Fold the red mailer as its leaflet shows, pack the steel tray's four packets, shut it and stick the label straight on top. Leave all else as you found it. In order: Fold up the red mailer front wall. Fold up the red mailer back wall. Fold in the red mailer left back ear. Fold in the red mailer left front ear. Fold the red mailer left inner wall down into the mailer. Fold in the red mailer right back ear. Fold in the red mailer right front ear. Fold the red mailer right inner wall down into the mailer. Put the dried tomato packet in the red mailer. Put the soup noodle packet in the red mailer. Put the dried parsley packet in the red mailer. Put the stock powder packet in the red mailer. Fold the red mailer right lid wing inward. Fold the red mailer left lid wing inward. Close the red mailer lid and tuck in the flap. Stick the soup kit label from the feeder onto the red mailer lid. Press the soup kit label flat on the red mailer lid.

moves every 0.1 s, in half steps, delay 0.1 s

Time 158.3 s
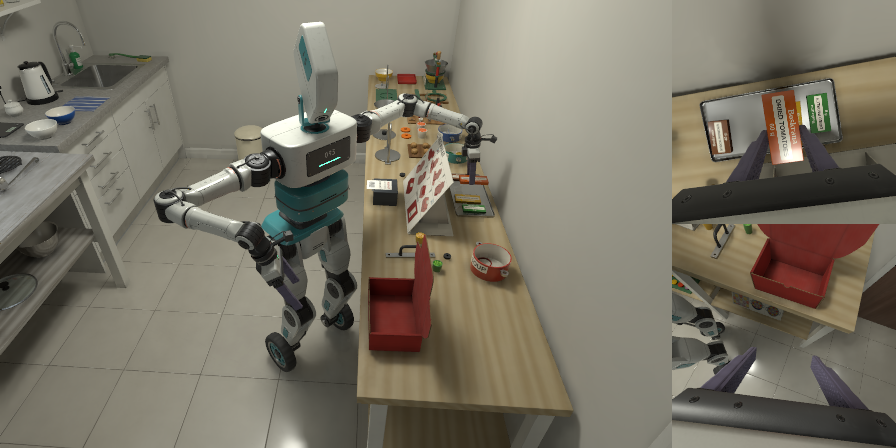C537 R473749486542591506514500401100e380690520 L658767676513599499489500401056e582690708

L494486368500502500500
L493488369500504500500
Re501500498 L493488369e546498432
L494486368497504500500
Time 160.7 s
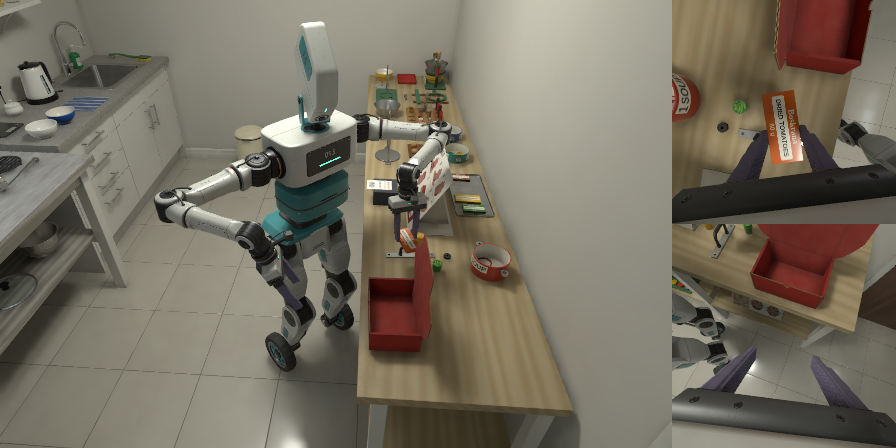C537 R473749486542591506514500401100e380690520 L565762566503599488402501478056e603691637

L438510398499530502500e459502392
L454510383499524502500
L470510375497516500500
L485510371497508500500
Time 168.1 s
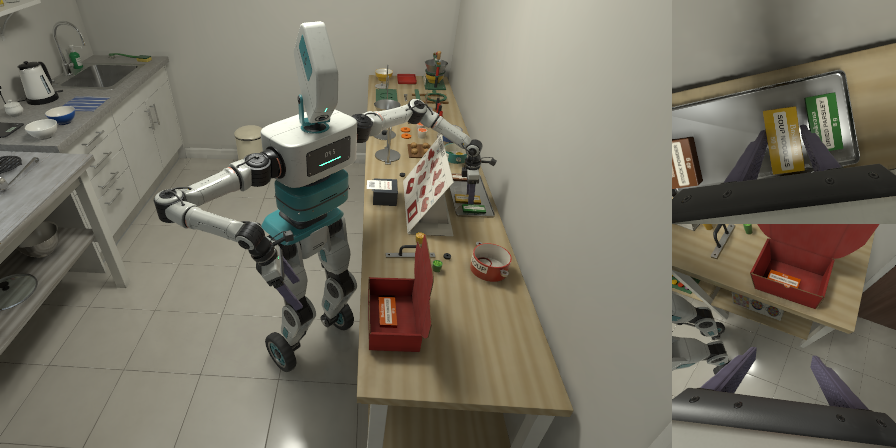C537 R473749486542591506514500401100e380690520 L660792675511599498486500401057e589693700

L500498500500500500496
hold
L501492498
L500452500
L500416500
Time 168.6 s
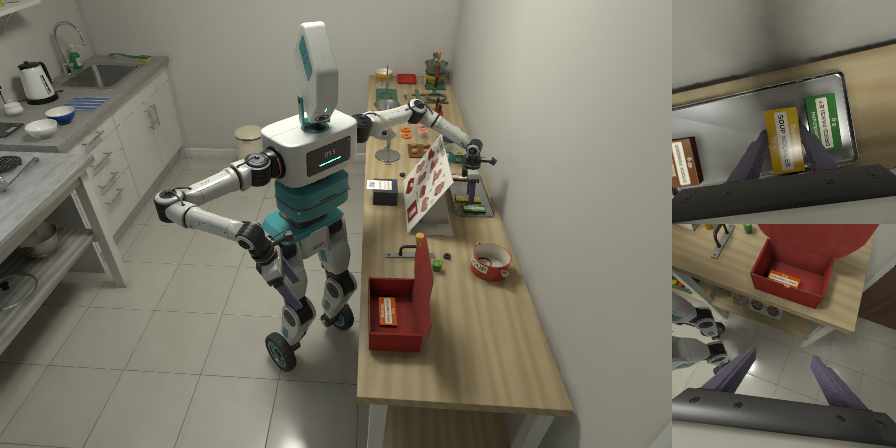C537 R473749486542591506514500401100e380690520 L660790674511599498485500401056e589693700

L499434502
hold
L502500501
hold
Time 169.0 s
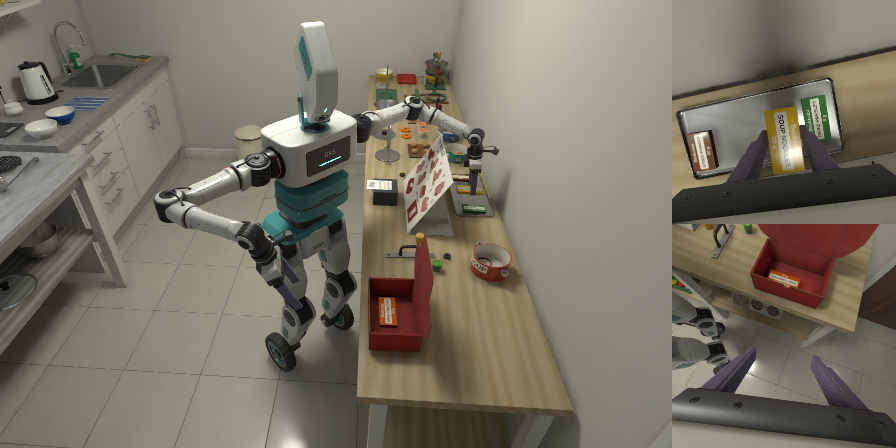C537 R473749486542591506514500401100e380690520 L660779675511599498486500401056e586691703

hold
hold
L491470451500498500500
L480442404500496500500
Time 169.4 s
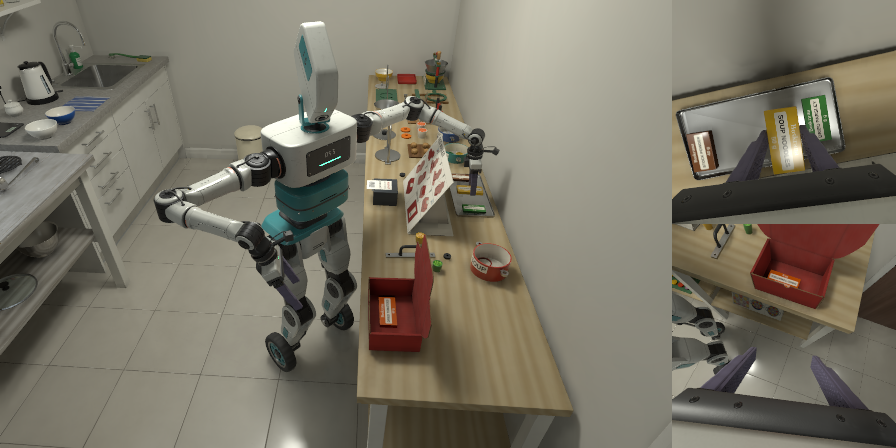C537 R473749486542591506514500401100e380690520 L660778674511599499486500401056e586691703

L481438383502496501500
L484450378
L490466374
Re500502500 L492476371500502500500e542496434
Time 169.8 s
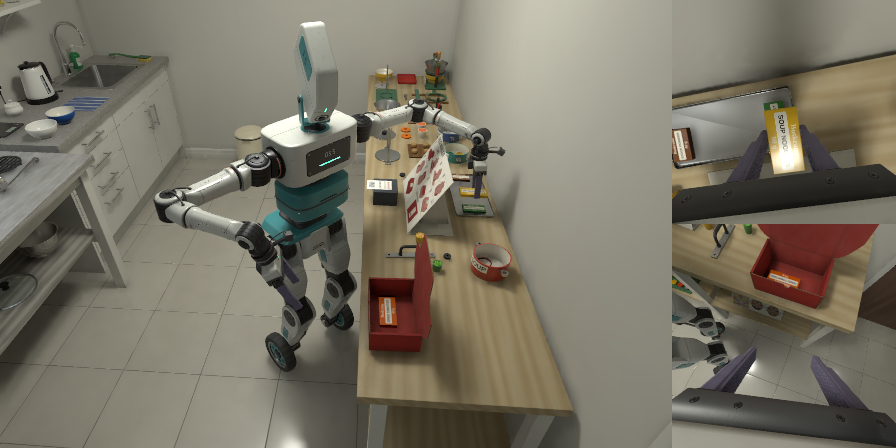C537 R473749486542591506514500401100e380690520 L656766648511599499488500401056e591691698

L491480368500504500500e542490424
L493476369498506499500
L483482372497508500500
L473484377499514502500
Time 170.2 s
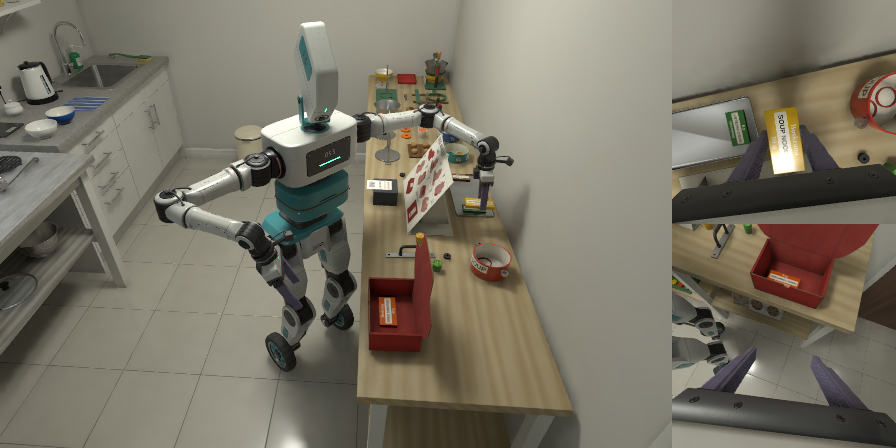C537 R473749486542591506514500401100e380690520 L653761616510599498484500401056e601690677

L453488385500524500500
L433490390498534499500
L420490398497542500500
L415492402499544502500e506492447
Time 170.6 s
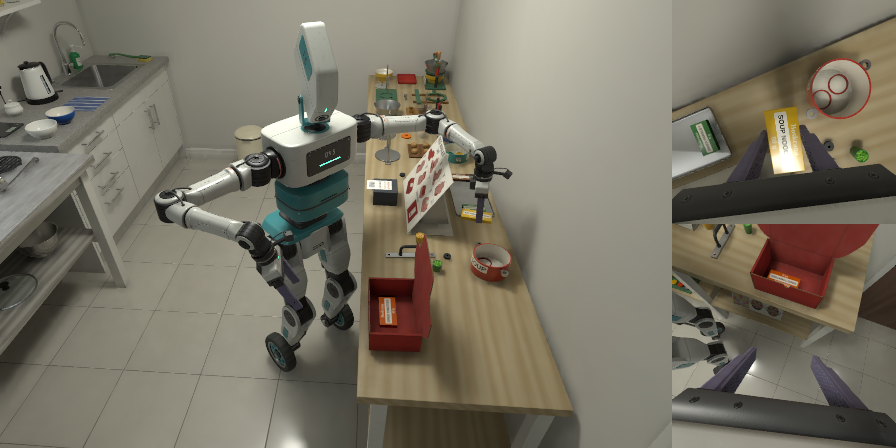C537 R473749486542591506514500401100e380690520 L642759594510599496465500406056e604690666

L411496409500544500500e505488449
L402496420500544500500
L390500443499544502500
L382504462499544502500
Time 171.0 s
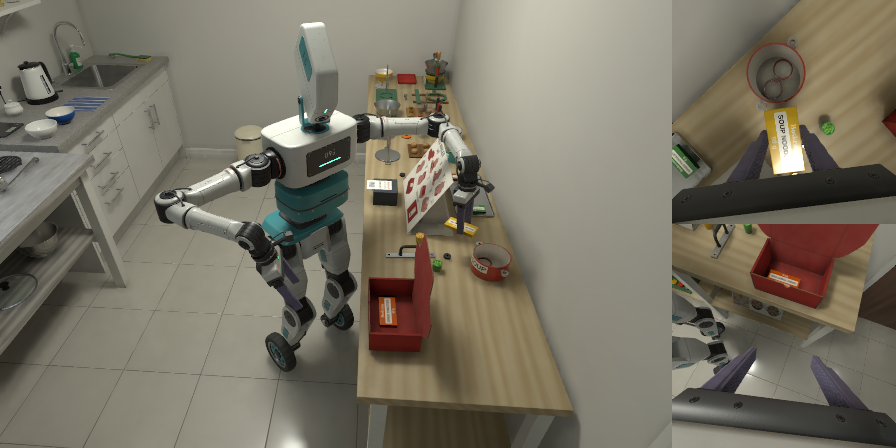C537 R473749486542591506514500401100e380690520 L621758576509599493435501424056e605688655

L374508476500542503500
L370510483500542503500
L367510486502542501500
L369510487500542500500
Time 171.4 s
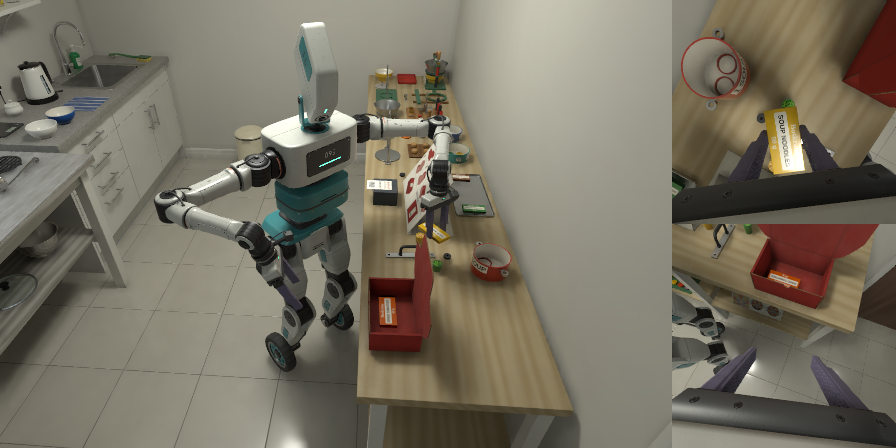C537 R473749486542591506514500401100e380690520 L593760571506599491414500449056e605689651

L371510484499542502500e494500447
L374510476500542503500e492500433
L390510458500540503500e483504414
L406512435499536502500e475506401
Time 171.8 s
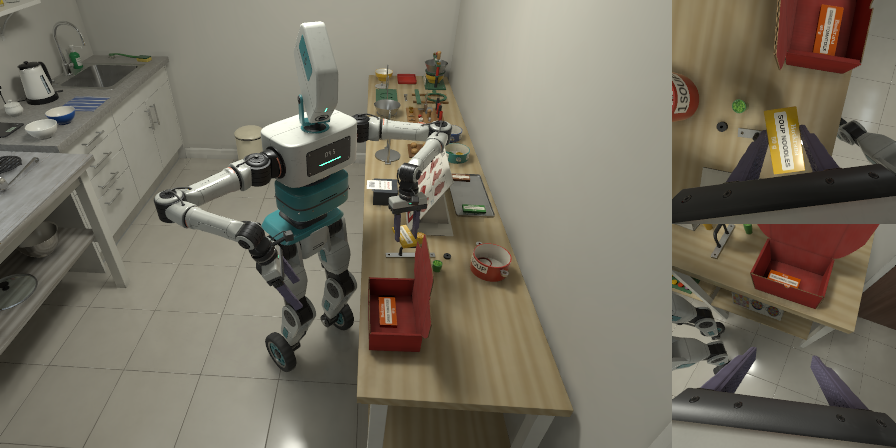C537 R473749486542591506514500401100e380690520 L562762565502599490402500482056e602690634

L428512409499532502500
L445510389499528502500
L463510377497520500500
L477510370498512499500
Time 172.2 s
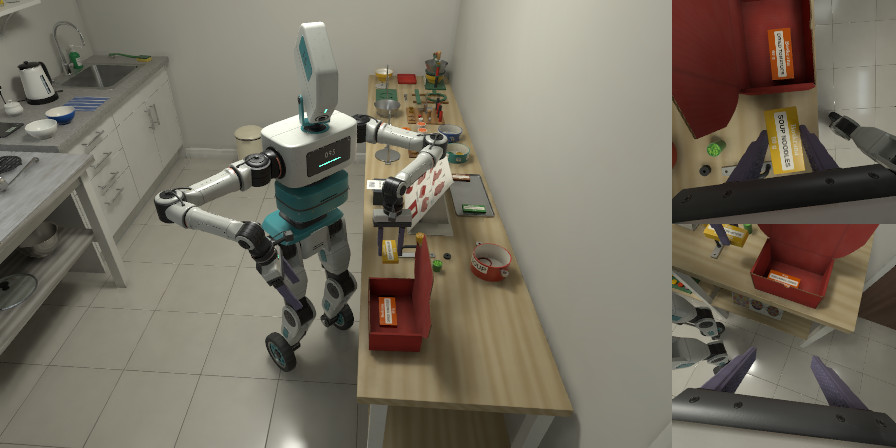C537 R473749486542591506514500401100e380690520 L550764546499600491400500502056e595691616

L488508366498506499500
L496508369
L499516381
L502526395496498499500
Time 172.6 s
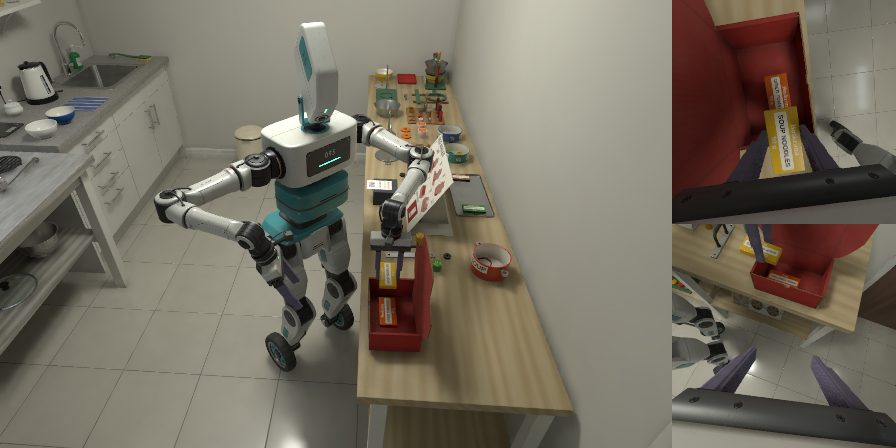C537 R473749486542591506514500401100e380690520 L546768515499600491400500506056e573695591

L503548424
L507572453
L508582476
L509578491498500499515
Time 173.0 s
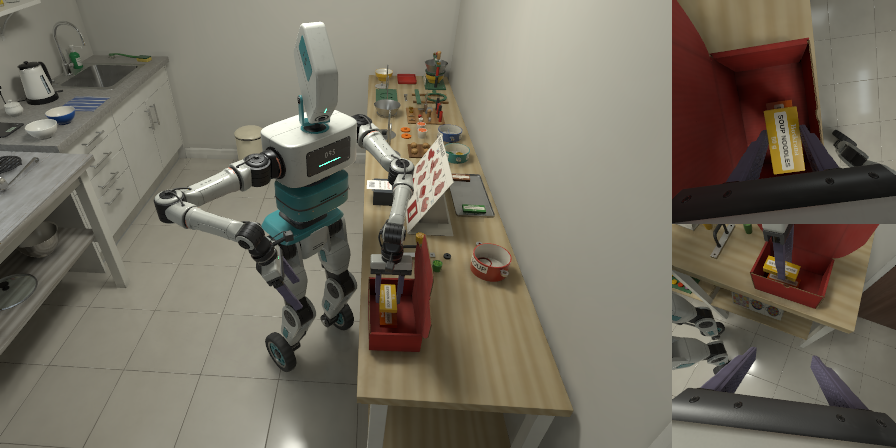C537 R473749486542591506514500401100e380690520 L546781503499599490400500506056e558703583

L508550499
L503518500
hold
L502500501
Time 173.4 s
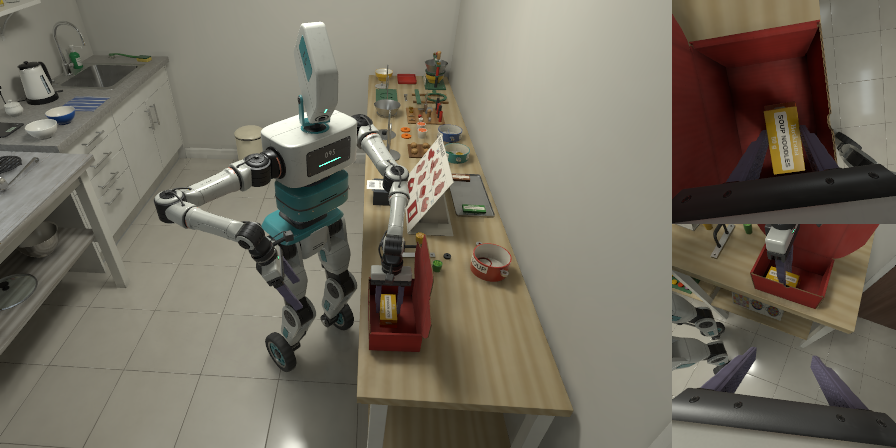C537 R473749486542591506514500401100e380690520 L547788503499599490400500506066e556706583

hold
hold
hold
L499446504
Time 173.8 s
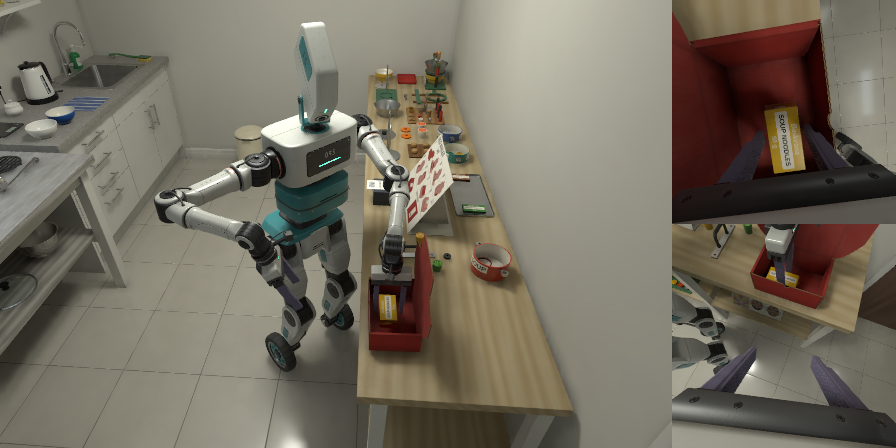C537 R473749486542591506514500401100e380690520 L547788503500599490400500506071e556706583

L498396513
L499396539
L501424567
L505456592
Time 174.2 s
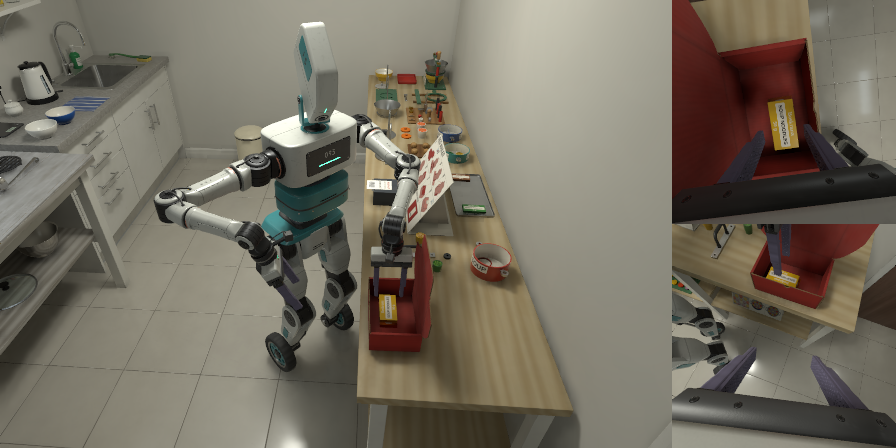C537 R473749486542591506514500401100e380690520 L547770508500599489400501506071e566697586

L504480611
L504494624502498501500
L510496630502496501496
L520494633503490502500
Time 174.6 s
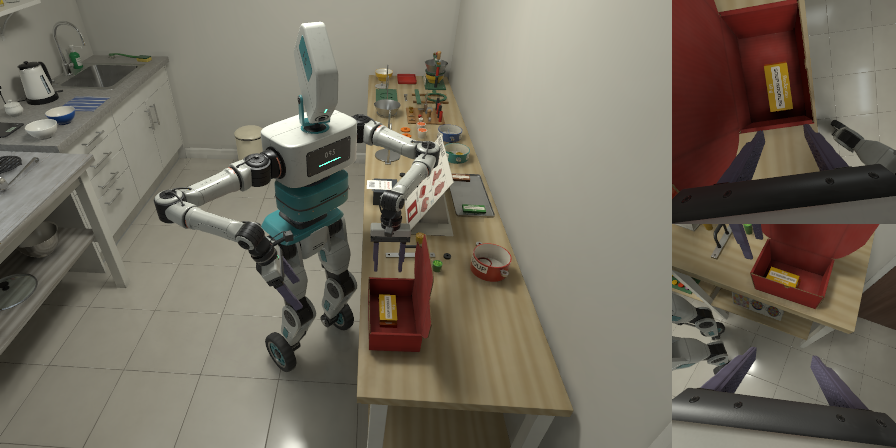C537 R473749486542591506514500401100e380690520 L548765533500599488400501505071e586693602

L533492629503484502500
L548490618504476501500
L565490606504468501496
L586490579504464501500
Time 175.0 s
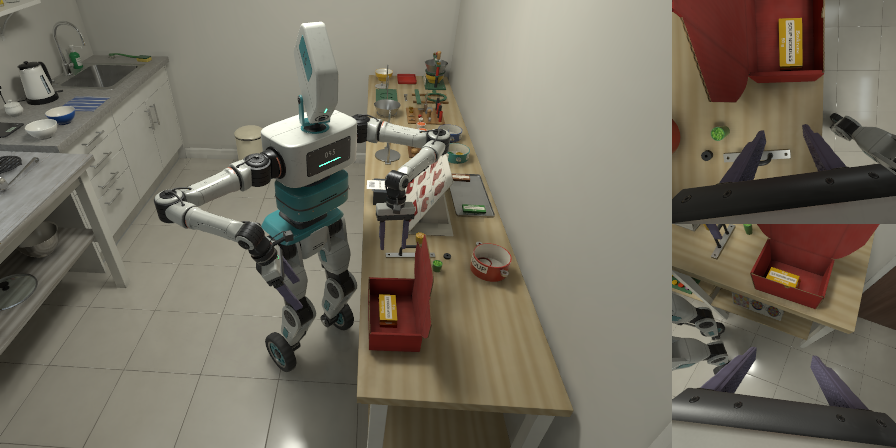C537 R473749486542590506514500401100e380690520 L559762562501599489401500487063e602691630

L607490553503460500500e519488590
L623490532503458500500e513488578
L630492522502458501500e505496558
L632492516502458501500e503498544
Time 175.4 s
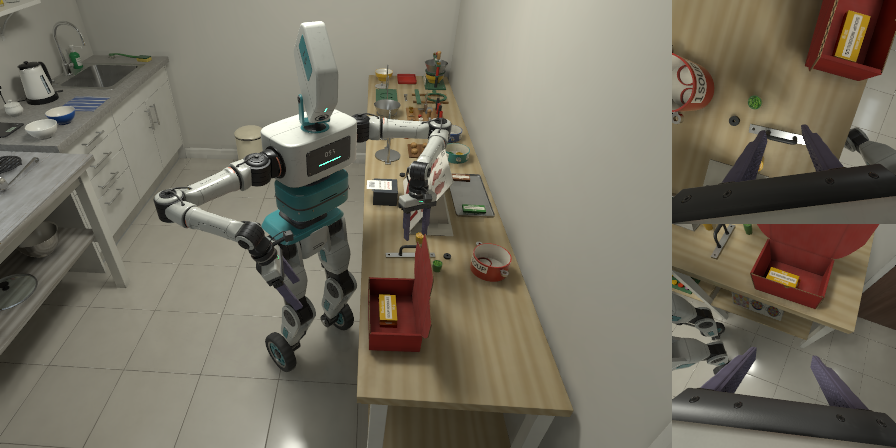C537 R473749486542591506514500401100e380689520 L581760570504599490408499461063e604689645

L633490514501456498500e501494530
L632490516501456498500
L630490517500458497500
L624494533500458497500
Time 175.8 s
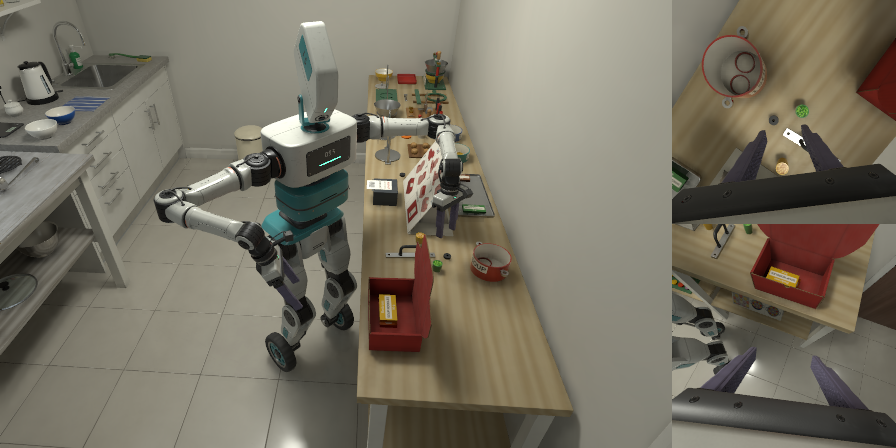C537 R473749486542591506514500401100e380690520 L610758573506600493425499433063e605689653

L614498550500456497500
L602502571501456498500
L593504587501456498500
L588508597500456497500
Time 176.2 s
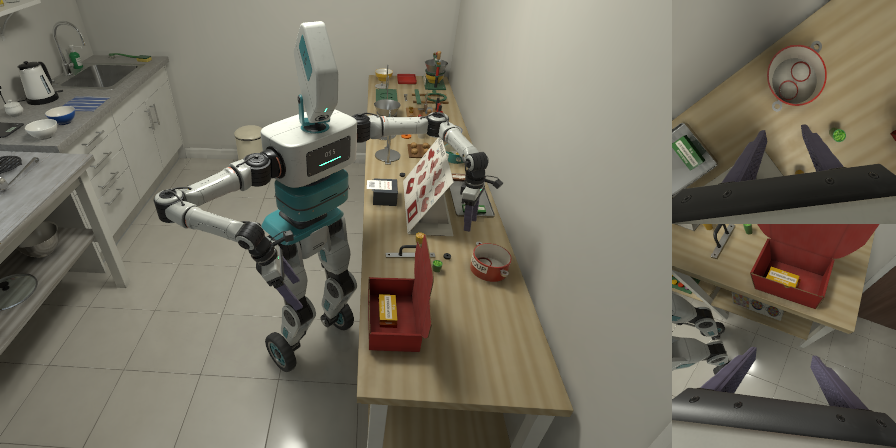C537 R473749486542591506514500401100e380690520 L634758585508600495451500413063e605689658

L584510602500456497500
L571514607500462500500
L555518611500470500500
L536524617501480498500
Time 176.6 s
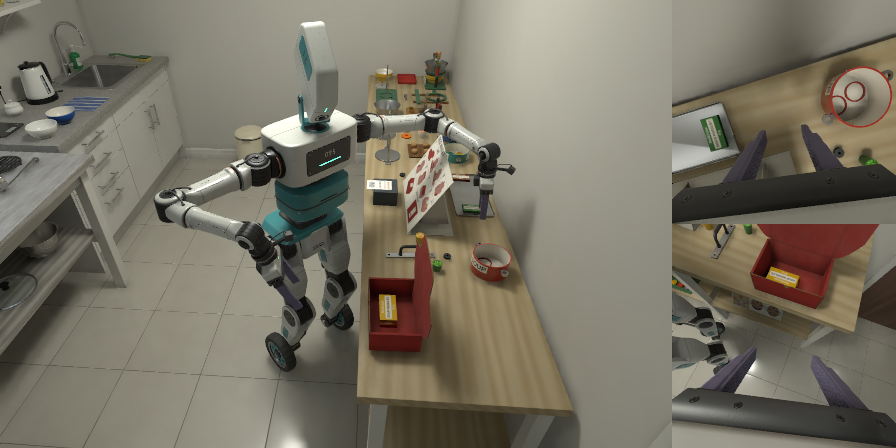C537 R473749486542591506514500401100e380690520 L652761611509600498483499402063e602691674

L518532622501488498500
L509538625
L509540625500498500500
L512544624500498500500
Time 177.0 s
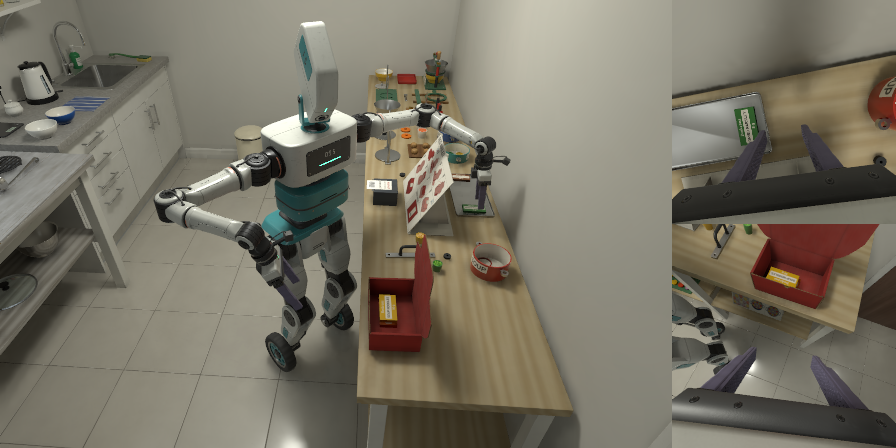C537 R473749486542591506514500401100e380690520 L656769639510599498488500401063e595692691

L514548618
L510532579
L503512530
L500500503
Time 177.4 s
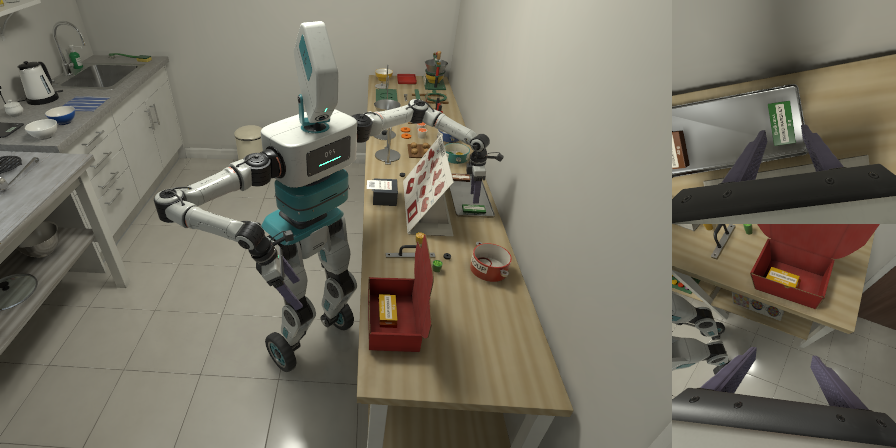C537 R473749486542591506514500401100e380690520 L658776656510599498489499401063e591692698

hold
hold
hold
hold
L507528500
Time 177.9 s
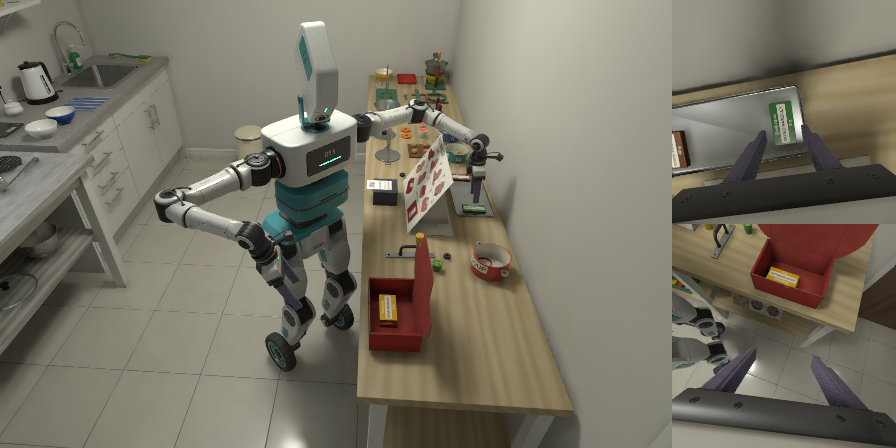C537 R473749486542591506514500401100e380690520 L658776656510599499489500401063e591692698

L512554501
L510556500
L506546499
L502538501
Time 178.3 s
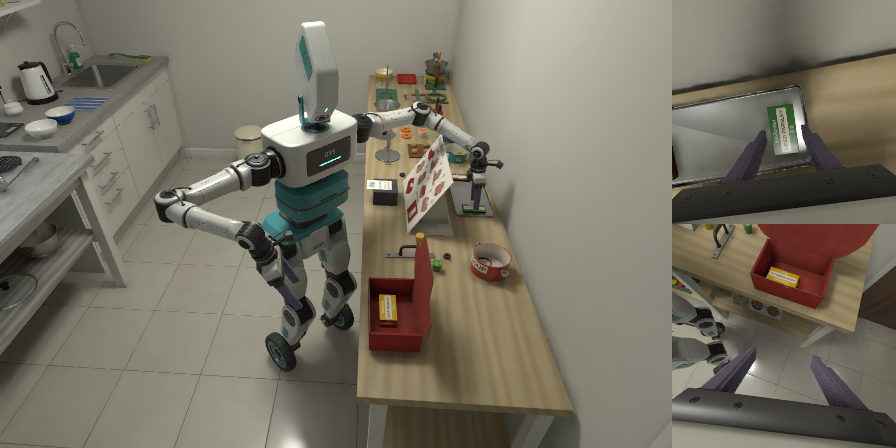C537 R473749486542591506514500401100e380690520 L660787656510600499489500401063e593694694

L500532500501500498496
L500520500
L500508500500500500500
L500500500
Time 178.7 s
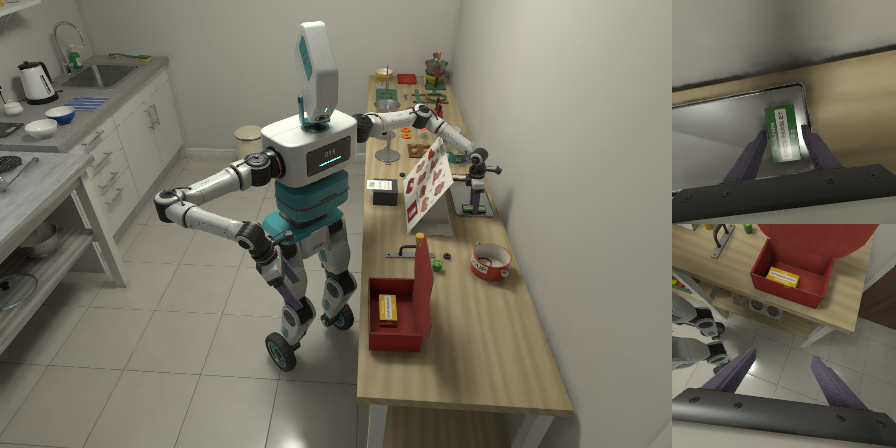C537 R473749486542591506514500401100e380690520 L660792656510599499489500401063e594695693

hold
hold
hold
hold
L500500500500500500496
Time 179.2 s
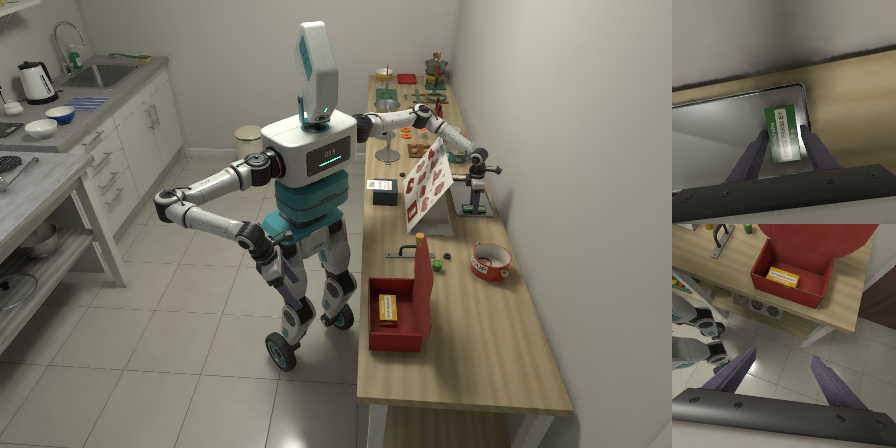C537 R473749486542591506514500401100e380690520 L660791656510599499489500401059e594695693

hold
L500500500500500500496
hold
L500500500500500500496
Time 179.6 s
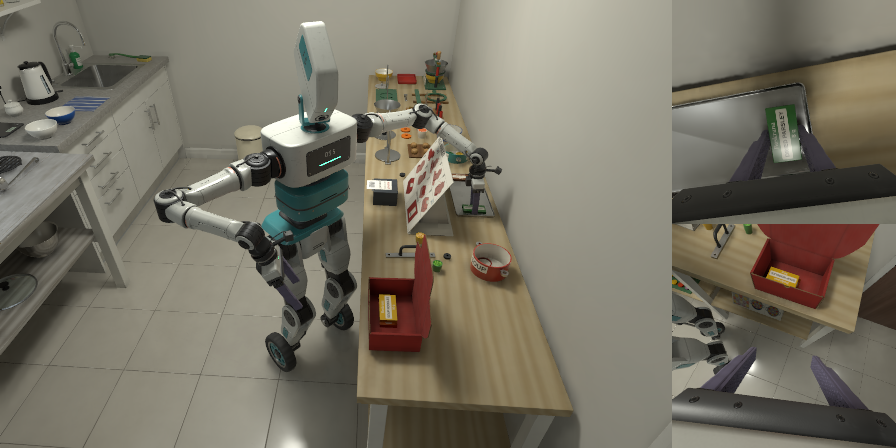C537 R473749486542591506514500401100e380690520 L660791656510599499489500401052e594695693

hold
L500492500
L500452500
L500416500
L499436502
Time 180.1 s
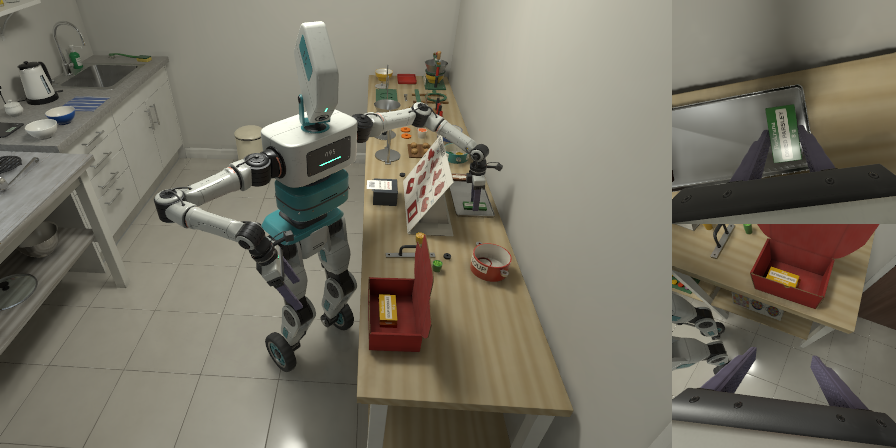C537 R473749486542591506514500401100e380690520 L660782656511599499489500401051e592693696

L500478500
hold
hold
L488470452
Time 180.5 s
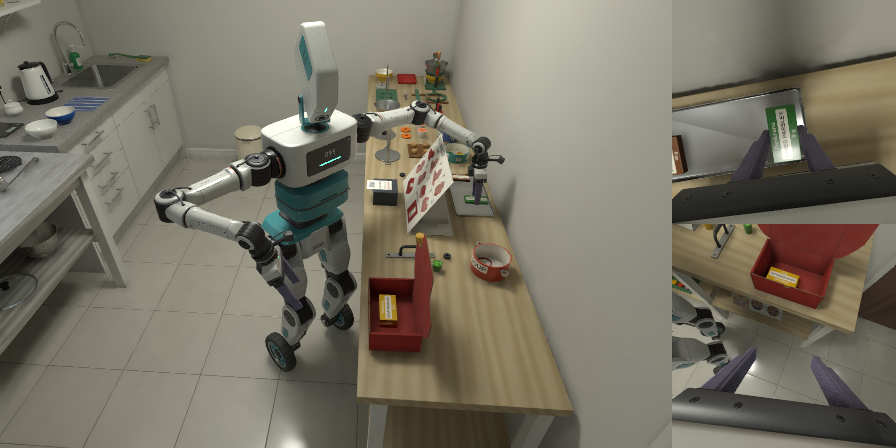C537 R473749486542591506514500401100e380690520 L660779656510599499489500401051e592693696

L477440405
L479434382
L482446378500502500500
L487458375500504500500
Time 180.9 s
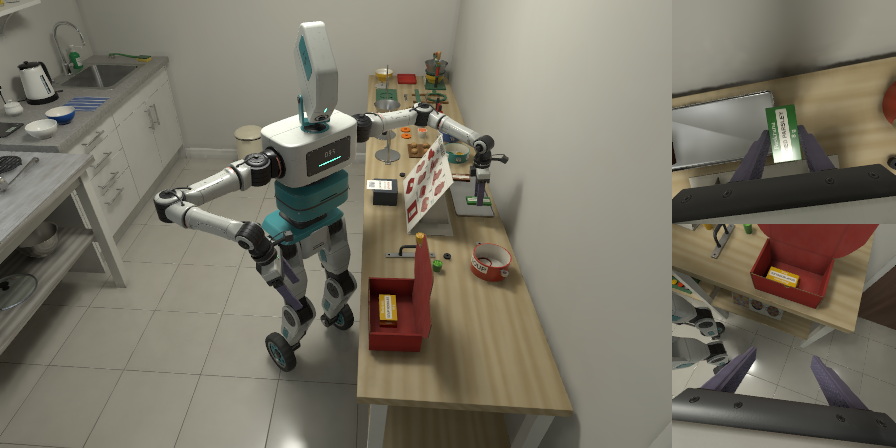C537 R473749486542591506514500401100e380690520 L656768636511599499489500401051e595693691

L487466370499508502500
L476472372499514502500
L460478380500522500500e520492431
L440484388498532499500
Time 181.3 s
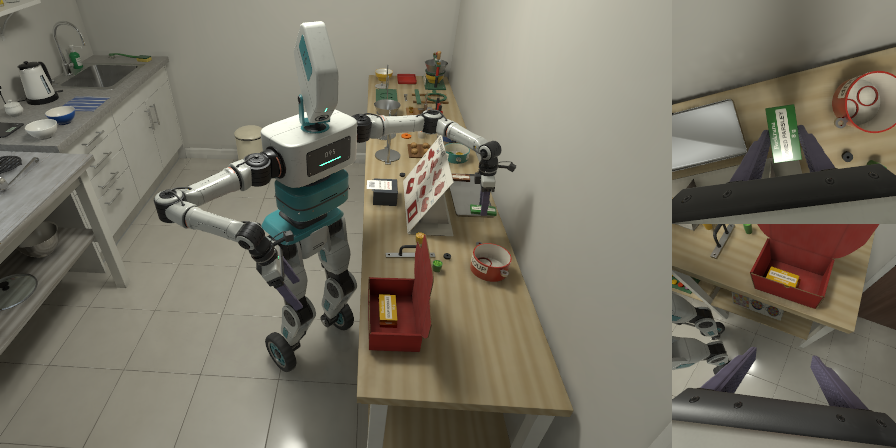C537 R473749486542591506514500401100e380690520 L650760605510600498478500402051e603692670

L423488395498540499500
L415492399500544500500
L411494401499546502500
L401498414499546502500
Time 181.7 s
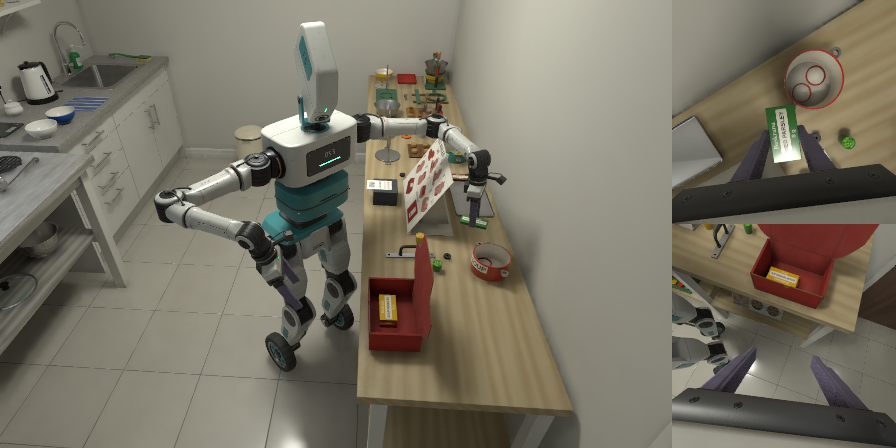C537 R473749486542591506514500401100e380690520 L631758582509599495448500415051e605692658

L392500435499546502500
L381504456499544502500
L373508475500544503500e500500483
L367510483502544501500e500500480
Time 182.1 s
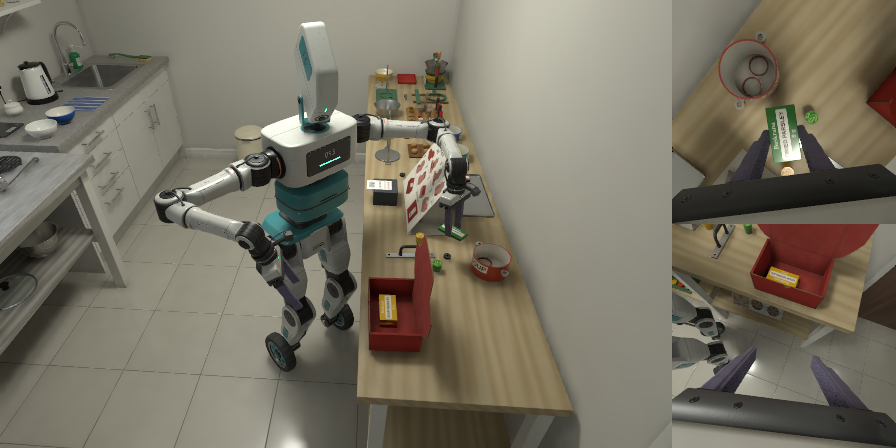C537 R473749486542591506514500401100e380690520 L605759572507599492422500437051e605693652

L366510485499542502500e498504472
L366512485500542503500e498506459
L368512484500544503500e496504448
L374510476499542502500e491508434
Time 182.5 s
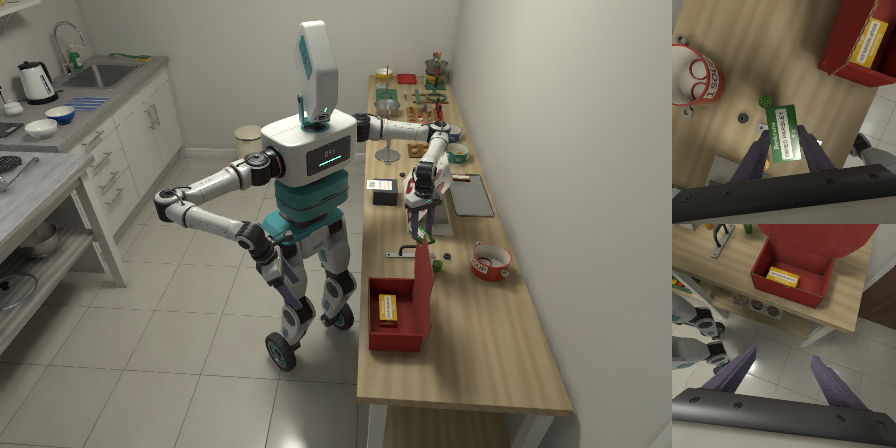C537 R473749486542591506514500401100e380689520 L579761569504599491407500462051e605694647

L384508463499540502500
L404510436500538500500
L423514408500534500500
L443514388499528502500
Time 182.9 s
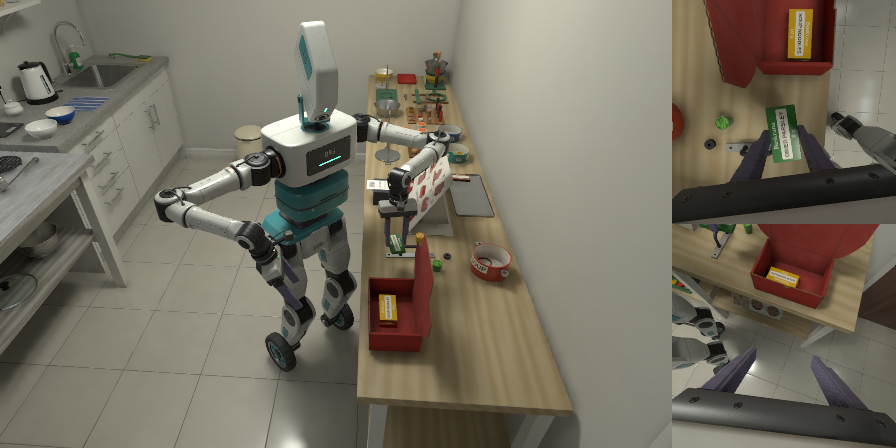C537 R473749486542591506514500401100e380689520 L554763555501600490400501495051e598696622

L461512376499520502500
L477508368497512500500
L488508366
L496510372
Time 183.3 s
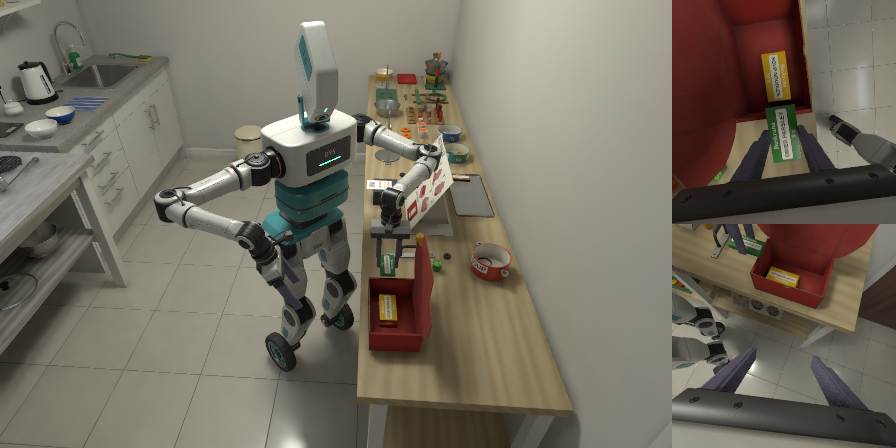C537 R473749486542591506514500401100e380689520 L547766528499600491400500505051e583698600

L501516382
L505534405
L506556430
L506570460
